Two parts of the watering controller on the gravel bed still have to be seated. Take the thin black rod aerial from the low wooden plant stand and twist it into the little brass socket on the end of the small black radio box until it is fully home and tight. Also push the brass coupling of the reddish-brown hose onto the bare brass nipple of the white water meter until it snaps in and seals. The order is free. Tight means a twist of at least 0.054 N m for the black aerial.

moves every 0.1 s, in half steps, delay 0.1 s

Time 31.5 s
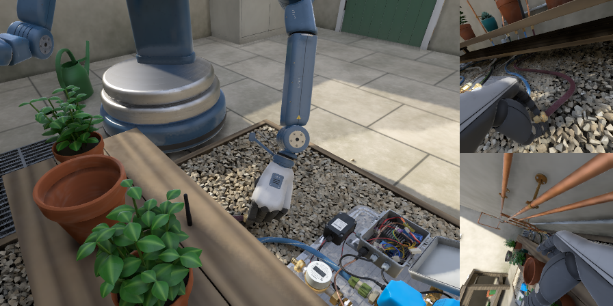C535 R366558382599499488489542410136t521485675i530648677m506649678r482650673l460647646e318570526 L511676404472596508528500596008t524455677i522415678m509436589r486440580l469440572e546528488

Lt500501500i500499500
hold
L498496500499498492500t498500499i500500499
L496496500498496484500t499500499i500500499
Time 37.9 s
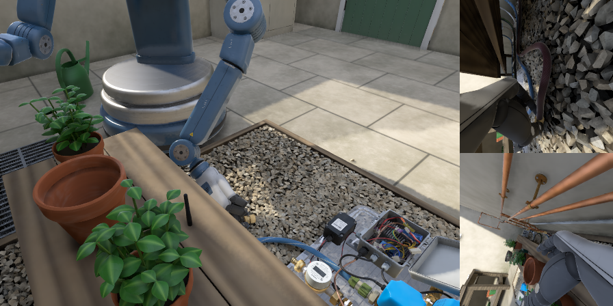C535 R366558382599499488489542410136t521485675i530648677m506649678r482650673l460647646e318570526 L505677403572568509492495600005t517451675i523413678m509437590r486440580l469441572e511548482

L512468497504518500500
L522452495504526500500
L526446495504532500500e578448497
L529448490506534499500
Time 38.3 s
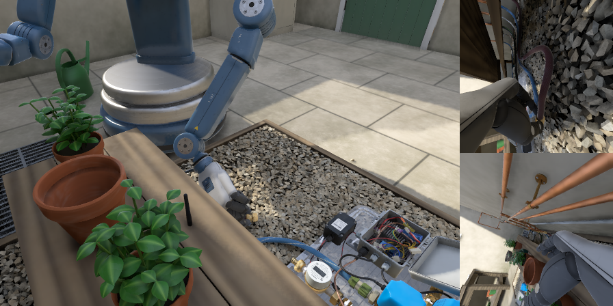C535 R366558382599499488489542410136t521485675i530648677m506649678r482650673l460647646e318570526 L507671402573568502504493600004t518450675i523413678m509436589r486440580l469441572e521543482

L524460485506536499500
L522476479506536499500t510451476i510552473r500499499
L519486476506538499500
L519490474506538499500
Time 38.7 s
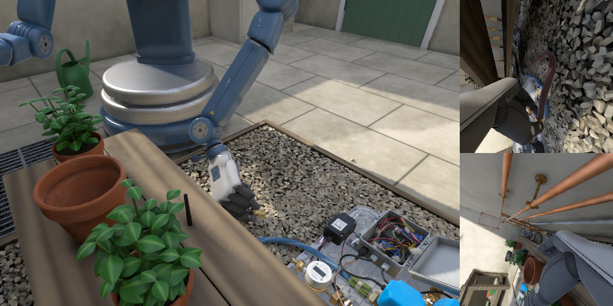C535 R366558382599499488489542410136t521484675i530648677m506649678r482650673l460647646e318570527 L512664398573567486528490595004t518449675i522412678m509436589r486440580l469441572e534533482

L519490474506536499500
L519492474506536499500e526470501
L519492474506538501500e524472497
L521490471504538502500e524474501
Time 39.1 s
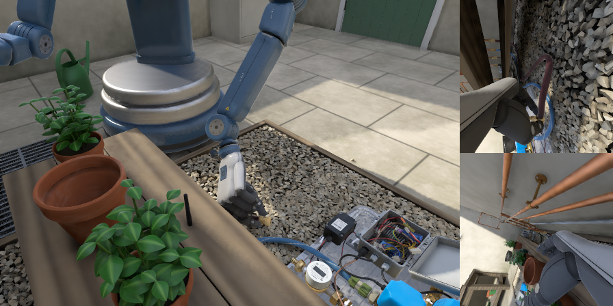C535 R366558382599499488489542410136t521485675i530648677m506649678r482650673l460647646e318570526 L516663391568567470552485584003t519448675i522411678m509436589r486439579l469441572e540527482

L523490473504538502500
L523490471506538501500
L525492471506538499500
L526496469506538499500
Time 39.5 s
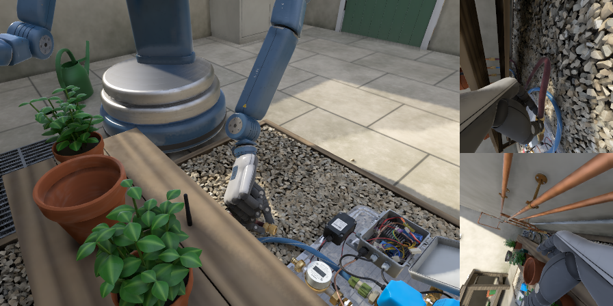C535 R366558382599499488489542410136t521484675i530648677m506649678r482650673l460647646e318570526 L520661385559568456572481567003t520448675i522411678m509436589r486439579l469441572e545522483

L531498470506536501500
L531498474504530502500
L526498481504524500500
L515498490502514500500
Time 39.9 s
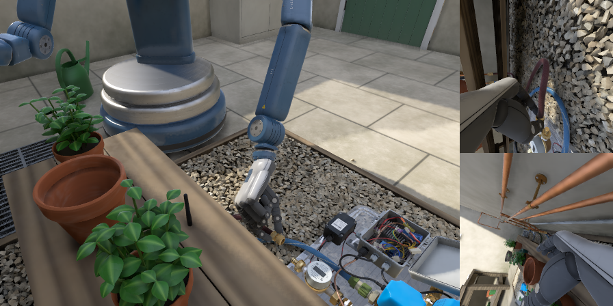C535 R366558382599499488489542410136t521484675i530648677m506649678r482650673l460647646e318570526 L525662377547569445586479547003t520448675i522410678m509436589r486439579l469441572e548524486

hold
hold
L496494502
L498498502
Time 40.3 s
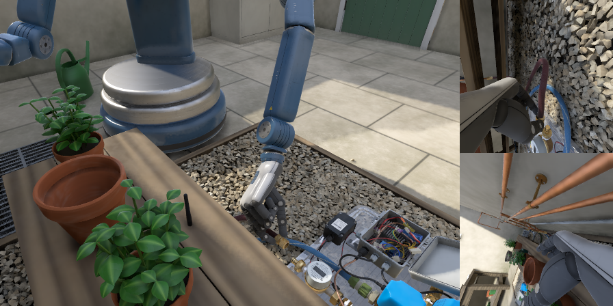C535 R366558382599499488489542410136t521484675i530648677m506649678r482650673l460647646e318570526 L527662376544569443588478542003t520448675i522410678m509436589r486439579l469441572e549526489

L502508496502502500500
L503522492504504502500
L505528487504504502500
L511532493504504500500
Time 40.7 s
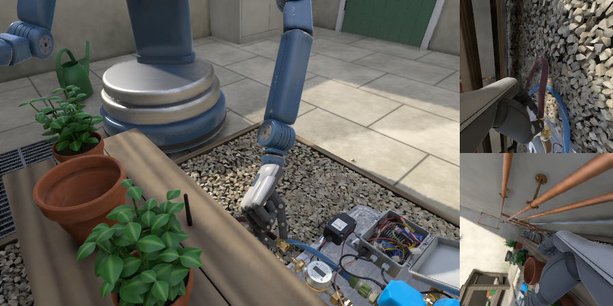C535 R366558382599499488489542410136t521484675i530648677m506649678r482650673l460647646e318570526 L527665374543570444589478540003t520448675i522410678m509436589r486439579l469441572e546530490

L511520489
L513512492
L507502495
hold
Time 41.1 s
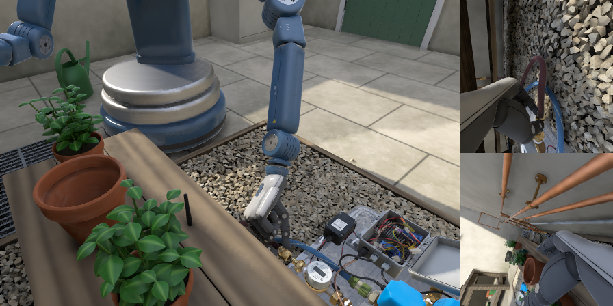C535 R366558382599499488489542410136t521484675i530648677m506649678r482650673l460647646e318570526 L529671372542572445589477539003t520448675i522410678m509436589r486439579l469441572e539542494

hold
L498494502
L500494502
L502494500
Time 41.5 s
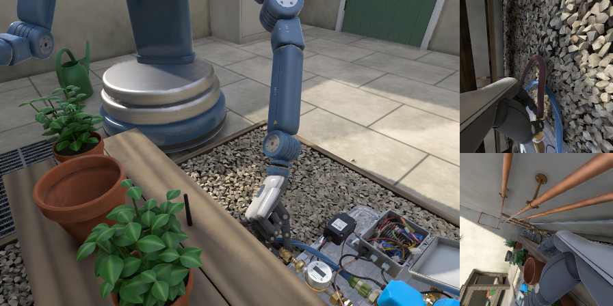C535 R366558382599499488489542410136t521484675i530648677m506649678r482650673l460647646e318570526 L529671372542571444589477539003t520448675i522410678m509436589r486439579l469441572e539543495

L503492496
L503492496
L503494496
L503494496e484512500
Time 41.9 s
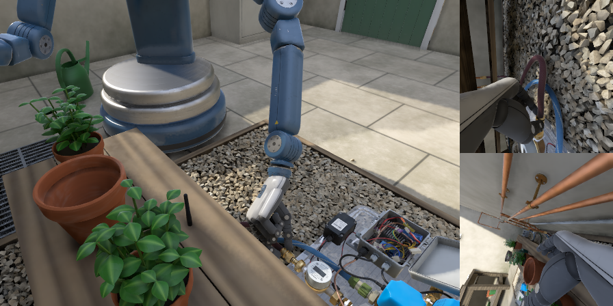C535 R366558382599499488489542410136t521484675i530648677m506649678r482650673l460647646e318570526 L530671371542571444589477539003t520448675i522410678m509436589r486439579l469441572e538543495

L503494496e484512500
L505494495e484510498
L505494493e483510496
L505494493e483508496
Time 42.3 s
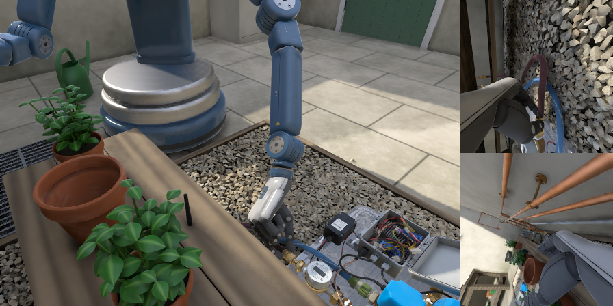C535 R366558382599499488489542410136t521484675i530648677m506649678r482650673l460647646e318570526 L531671370542571444589477539003t520448675i522410678m509436589r486439579l469441572e536545495

L498496502
hold
hold
L498494502
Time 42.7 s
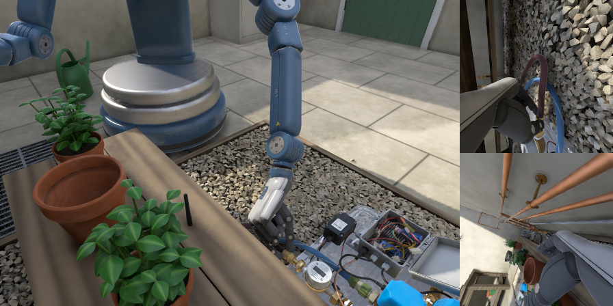C535 R366558382599499488489542410136t521484675i530648677m506649678r482650673l460647646e318570526 L531671370543571444589477539003t521448675i521410678m509436589r486439579l469441572e536545495

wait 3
L500494500
L502492498
L503492496
L505492495
L507494493
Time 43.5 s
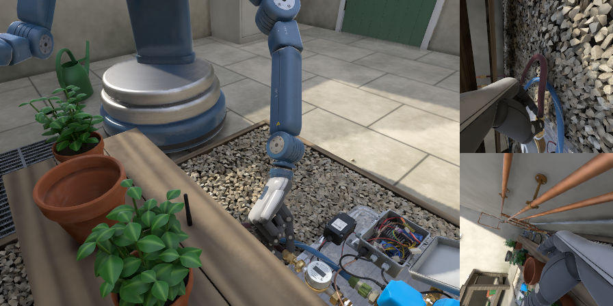C535 R366558382599499488489542410136t521484675i530648677m506649678r482650673l460647646e318570527 L531671369542571444589477539003t521448675i521410678m509436589r486439579l469441572e536545495

L509494491
L498494502
hold
hold
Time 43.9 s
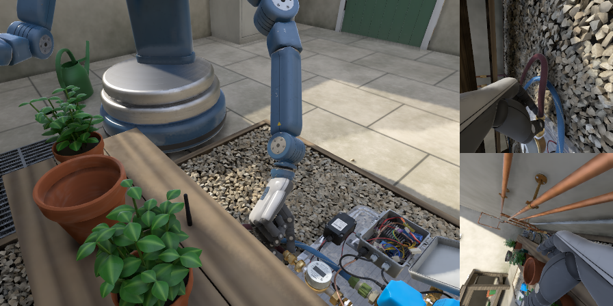C535 R366558382599499488489542410136t521484675i530648677m506649678r482650673l460647646e318570526 L532671369542571444589477539003t522447675i521409678m509436589r486439579l469441572e535545495

hold
L498494502
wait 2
L500494500
L502494498
L505494495
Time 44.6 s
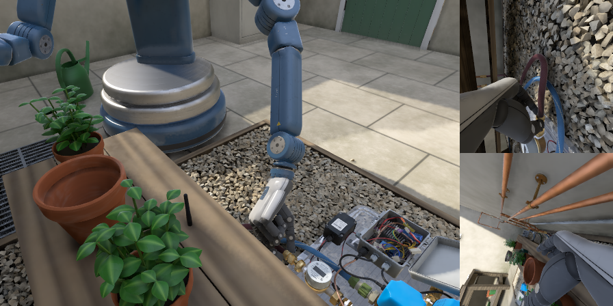C535 R366558382599499488489542410136t521484675i530648677m506649678r482650673l460647646e318570527 L532671369542571444589477539003t522447675i521410678m509436589r486439579l469441572e536545495

L507492493
L509492491
L511492489
L513494488
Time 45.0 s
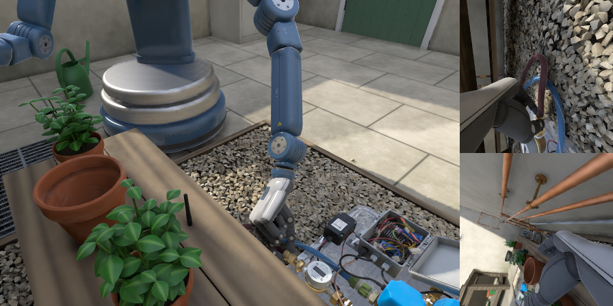C535 R366558382599499488489542410136t521484675i530648677m506649678r482650673l460647646e318570527 L532671368542572444590477538003t523447675i521409678m509436589r486439579l469441572e535545495

L512492486
L514494486
L516494484
L516494486
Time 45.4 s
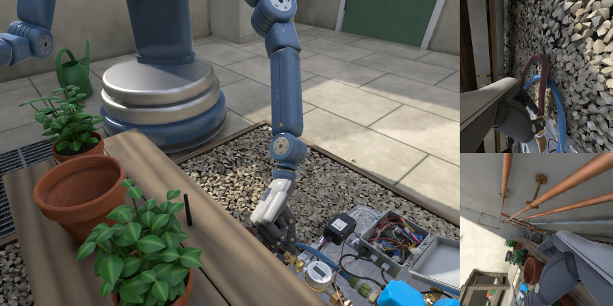C535 R366558382599499488489542410136t521484675i530648677m506649678r482650673l460647646e318570526 L533670367542572444590478538001t526445674i521408678m509436589r486439579l469441572e533546494

hold
hold
hold
L514494486
L516490486498500498500
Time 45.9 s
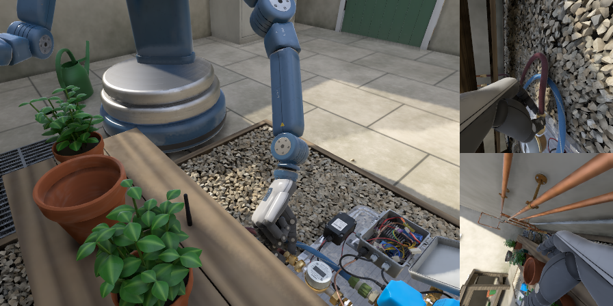C535 R366558382599499488489542410136t521484675i530648677m506649678r482650673l460647646e318570526 L533670367541572444590478538000t528443674i521408679m509436589r486439579l469441572e532546493

L518486486498502498500
L520484485498502498500
L519486488498502498500t498460479i512557472
L516498496500504498500t499473486i509543478
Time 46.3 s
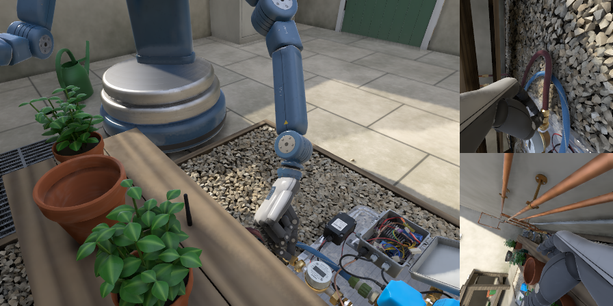C535 R366558382599499488489542410136t521484675i530648677m506649678r482650673l460647646e318570526 L535667365540572443591478536000t529432670i523418677m509437589r486439579l469441572e533545493

L516498496t498477488i508540480
L517496494t497481491i507536483m500500501r500500501l501500501
Lt496485493i506531486m500500502l501501501
L519498492t495490495i505527488m500500503r500501502l501501502
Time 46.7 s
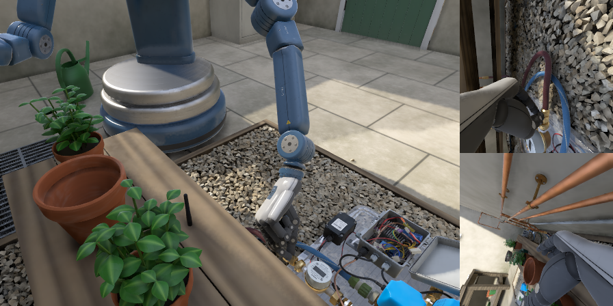C535 R366558382599499488489542410136t521484675i530648677m506649678r482650673l460647646e318570526 L535667365539572443591478534000t530432670i523419677m510437590r486439580l469441573e533545493

Lt494494497i504523491r500501502l501501502
R498498500 Lt495495499i504521493m500501503r500501503l501501503
Lt496493498i504522492m499501503
Lt493514506i499496502m499501513r500502511l500503510
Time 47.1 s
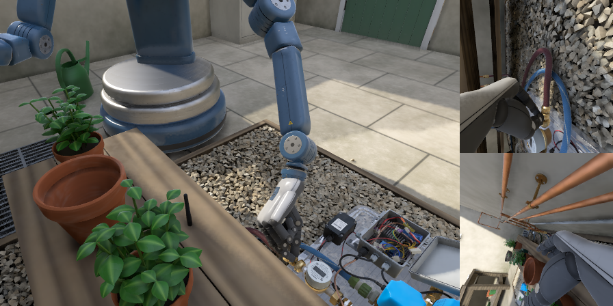C535 R366558382599499488489542410136t521484675i530648677m506649678r482650673l460647646e318570526 L536667363539572442591478535000t528434671i523421677m510437593r486441583l470442575e531545492

R500498502 Lt493510505i499499501
Lt493508504i500502501
Lt498499501
L506504503t500496500i501506500
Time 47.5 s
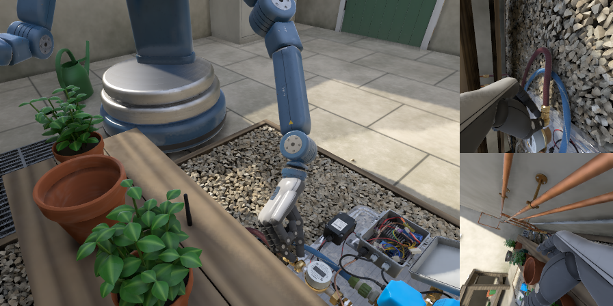C535 R366558382599499488489542410136t521484675i530648677m506649678r482650673l460647646e318570526 L537666364540571442591478535000t521444676i523419679m509438605r486443593l469445585e532545492

Li501507499
Lt501491497i502513496m500500499l501499499
L500496502500500500500t503472488i506532486m500500496r500500497l501499497
L500496502t506454475i510549472m500500495r500500496l501499496
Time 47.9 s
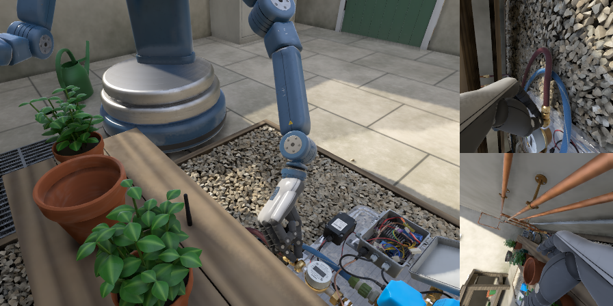C535 R366558382599499488489542410136t521484675i530648677m506649678r482650673l460647646e318570527 L536666363539571442591478535000t522439676i523422679m509438605r486442593l470444584e531546492

Lt507452472i511552468m500500495r500500496l501499496
R498496502 Lt507454473i511550469m500500496r500500496l501499496
Lt507456473i511550469m500500496r500500496l501499497
Lt507457473i511549469
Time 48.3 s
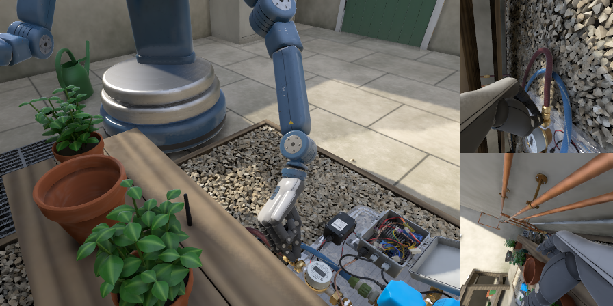C535 R366558382599499488489542410136t521484675i530648677m506649678r482650673l460647646e318570526 L536666363539571442591479535000t521436674i523423678m509438599r486442588l470443579e532545492

L500494504t505470482i509537479m500500499r499500500
L498492504t502500495i503509494m500500503r500500503l500500502
L493492509494492499500t500523501i499485501m500498505l500501502
L484492516486484498500t499526502i498480503m500498505r500500503l500501502
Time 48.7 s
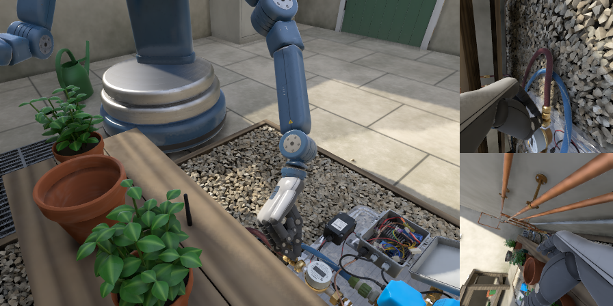C535 R366558382599499488489542410136t521484675i530648677m506649678r482650673l460647646e318570526 L536666364540571442591478535000t522439672i524424676m509438599r486443588l470443579e533545493

L478494521481480496500m500500503r500500503l500501502
L472496521479478496500t500509501m500501502l500500502
L471502524479476496500t500501501r500500503l500500502
L469508526479476496500m500501502r500500503l500500503
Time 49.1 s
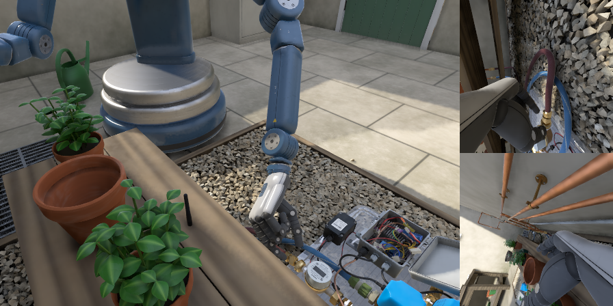C535 R366558382599499488489542410136t521484675i530648677m506649678r482650673l460647646e318570527 L532666368550563440584483552021t521463675i522405680m509437603r486443591l470444582e539545498

L476516521483482496500t500498501
L484524516488490497500
L493524507494494497500e460530501
L496522502498498498500t500499500
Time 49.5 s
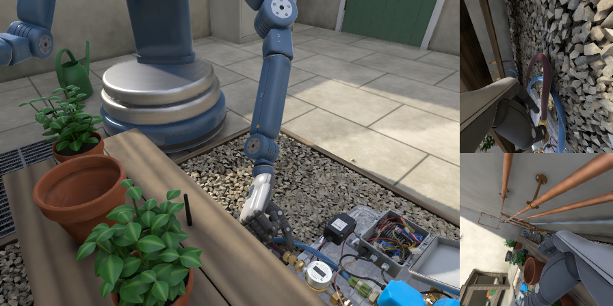C535 R366558382599499488489542410136t521485675i530648677m506649678r482650673l460647646e318570526 L529670372558556441577488563019t521461676i522404680m509438605r486443594l469444584e536551502

L498510498t500499500l501501500
hold
hold
Lt500499501
hold
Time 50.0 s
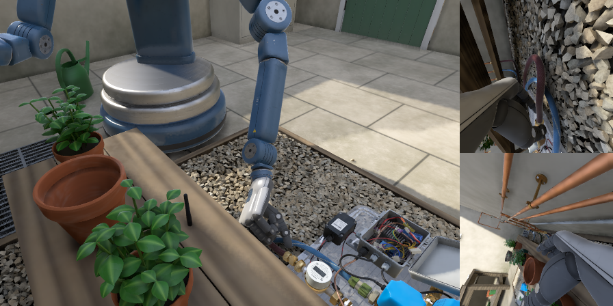C535 R366558382599499488489542410136t521484675i530648677m506649678r482650673l460647646e318570526 L528672371558556441576487563018t521460676i522404680m509438605r486443594l470445584e532553502

Lt500499500
L500494502
hold
hold
hold
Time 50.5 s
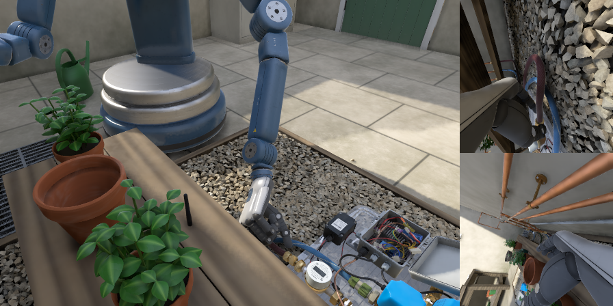C535 R366558382599499488489542410136t521484675i530648677m506649678r482650673l460647646e318570527 L529672372558556441576487563017t521459676i522404680m509438605r486443594l470445584e532553502

Lt500498500i500506500
L498496500t500495500i501508500
Lt500492501
Lt500498500i501506499r499500499
Lt501487496i502518494m500500497r499500497l500499498
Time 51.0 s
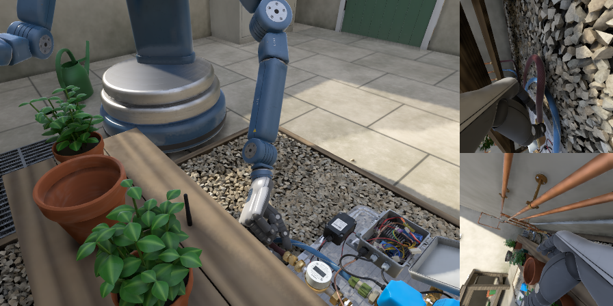C535 R366558382599499488489542410136t521484675i530648677m506649678r482650673l460647646e318570526 L528672371558556441576487563009t521455677i522411680m509438605r486443594l470445584e532553502

Lt500499500i500503499m500500501r499500500l500500501
L498494500t500499500i501507498m500500501l500500501
Lt501487496i503520493m500501499r500500498l500500499
Lt503473490i506534487m500501495r500500496l501499496
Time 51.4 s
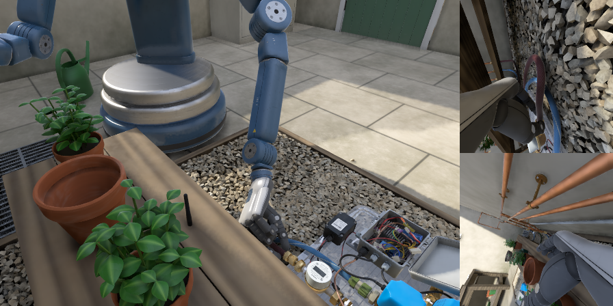C535 R366558382599499488489542410136t521484675i530648677m506649678r482650673l460647646e318570526 L528672371558556441576487563004t522451676i522413679m509438605r485443594l470445584e532553502

Lt503469487i506538483
Li503538483m500500495r500500496l501499496
Lt498470488i496536484m500500495r500500496l501499497
Lt501472488r500499496l501499497
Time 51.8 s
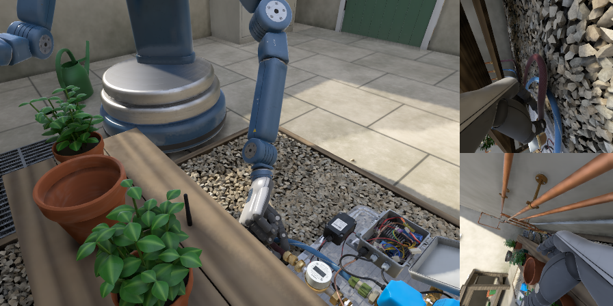C535 R366558382599499488489542410136t521484675i530648677m506649678r482650673l460647646e318570526 L528672371558556441576487563001t524449675i526415679m509439600r486443589l470444580e532553501

Lt503474490i506534486m500500496r500499496l500499497
Lt503477492i506532488m500500496r500499496l500499497
Lt502479493i505529490m500500496r500499496l500499497
Lt502481494i505527491m500500496r500499496l500499497
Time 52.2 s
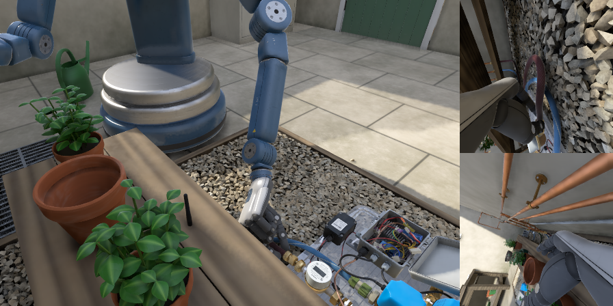C535 R366558382599499488489542410136t521484675i530648677m506649678r482650673l460647646e318570526 L528672371558556441576487563001t522449675i522415679m509438595r486442584l469442576e532553502

Lt499483495i499524492m500499497r500499497l500499497
Lt501476492i503530488m500498498r500498498
L504496500i504530488m500498498
L507494495t502477492i505528489r499498499
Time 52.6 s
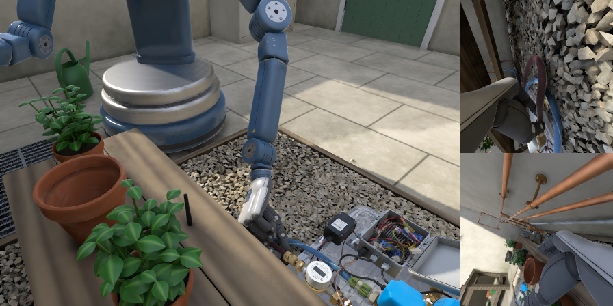C535 R366558382599499488489542410136t521484675i530648677m506649678r482650673l460647646e318570527 L528672371558556441576487563003t522451676i522416679m509437590r486441580l469441572e532553502

L509494493t502479493i505527490
L511494493i503526490
L515492490t502478493i505528490
L517490490t502476492i505529489
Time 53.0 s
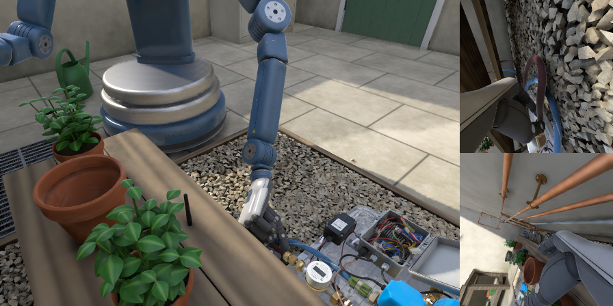C535 R366558382599499488489542410136t521484675i530648677m506649678r482650673l460647646e318570527 L528673371558556441577488563003t522450676i523416679m509436589r485439580l469441572e531553501

L519488488t502475491i505531488
L519490488
Lt501474491i503532487
L500494502t502472490i505533486
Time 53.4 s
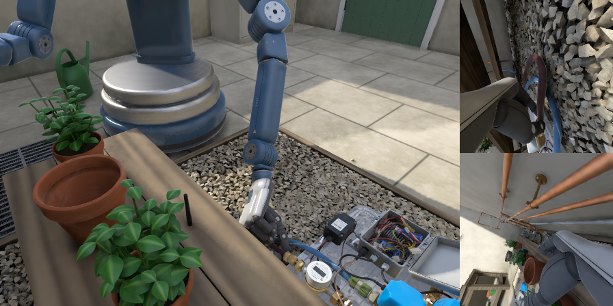C535 R366558382599499488489542410136t521484675i530648677m506649678r482650673l460647646e318570526 L528673370558557441577487563003t522451676i523416679m509436589r485439580l469441572e530553501

L500492502
hold
hold
R498498502 L504492500
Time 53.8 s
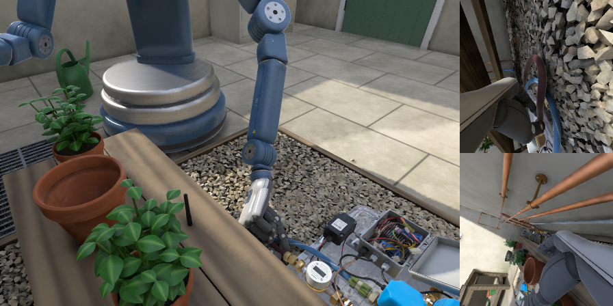C535 R366558382599499488489542410136t521484675i530648677m506649678r482650673l460647646e318570526 L528673371558556441576487563003t522451676i522417679m509436589r485439580l469441572e531553501

hold
L506490499t503473490i506532487
L508488497t503474491i506531488
L511486495
L513486492
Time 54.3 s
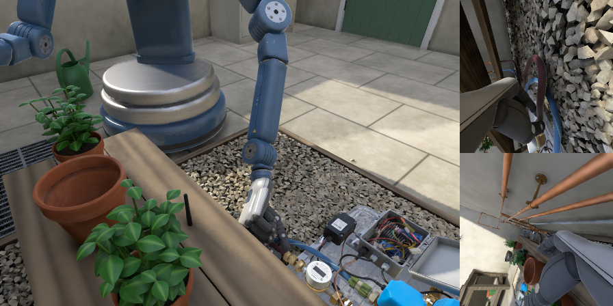C535 R366558382599499488489542410136t521484675i530648677m506649678r482650673l460647646e318570526 L528672371558556441577487563003t523451676i524416680m509436589r485439580l469441572e531553501

L513490494t497474491i495530487
L515490494i492529488
L517488492t496473491i492531487
R498496502 L519488488t497473490
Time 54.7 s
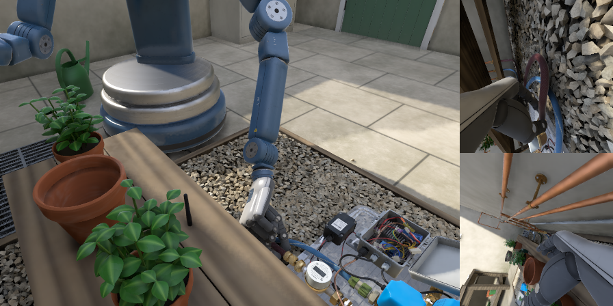C535 R366558382599499488489542410136t521484675i530648677m506649678r482650673l460647646e318570526 L529671370558556441576488563003t528451676i534416680m509436589r485439580l469441572e532553501

L520486483
L520486485t498474491
Lt498472490i496533486
Lt498470489i496534485
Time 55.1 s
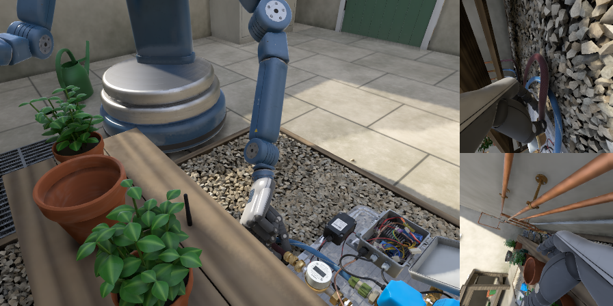C535 R366558382599499488489542410136t521484675i530648677m506649678r482650673l460647646e318570527 L529672370558557441577488563003t527451676i533416680m509436589r485439580l469441572e531553501

Li500535485
Lt503471490i506534486
hold
L522482485
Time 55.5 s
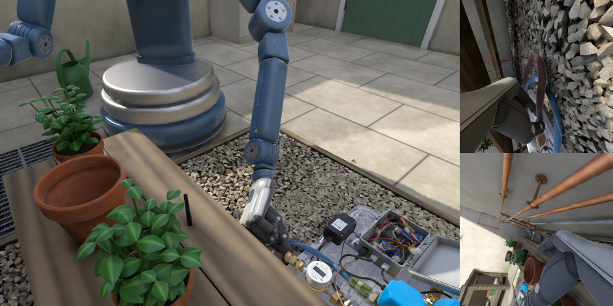C535 R366558382599499488489542410136t521484675i530648677m506649678r482650673l460647646e318570526 L529672370557557441577487563003t522450676i523416679m509436589r485439580l469441572e531553501

L522484485
L526484483
L528482481
L528482481i502535485
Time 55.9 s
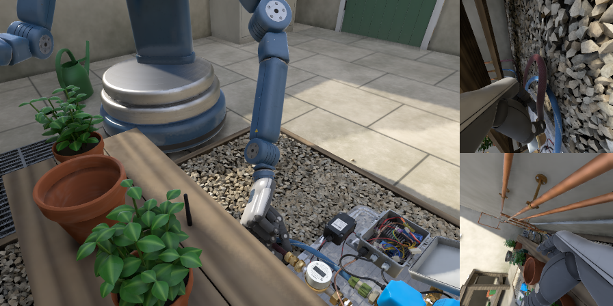C535 R366558382599499488489542410136t521484675i530648677m506649678r482650673l460647646e318570527 L529672370557557441577487563003t524450676i527416680m509436589r485439580l469441572e531553501

L530482480t501469489i502536485
L530482480t501469488i503536484
L530480478t503468488i506537484
hold
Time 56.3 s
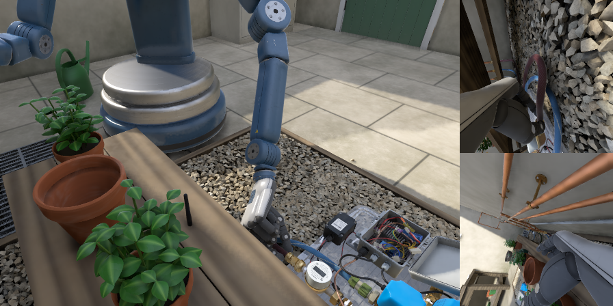C535 R366558382599499488489542410136t521484675i530648677m506649678r482650673l460647646e318570527 L530672370557558441577487562003t522450676i523417679m509436589r485439580l469441572e531553501

Lt504465486i507539482
Lt503469489i506535485
Lt503474491i506531488m500500501l501500501
L532476478t502474492i504530488m500501502r500500501l501501502
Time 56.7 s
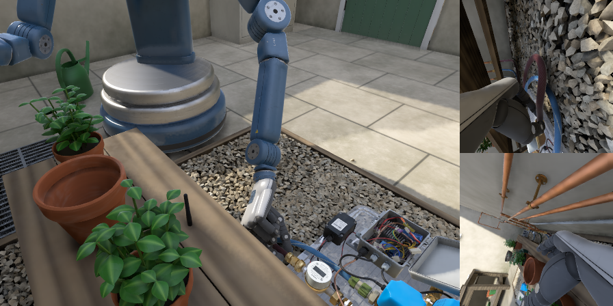C535 R366558382599499488489542410136t521484675i530648677m506649678r482650673l460647646e318570527 L530672369557557441577487562003t523451676i525417679m509436589r485439580l469441572e531553501

L532480480t500473491i500531487m500501503r500500502
L532482480i498532487
Lt502476492i505529489
L534478478t500477493i501527490m500500501r500500501l501500501
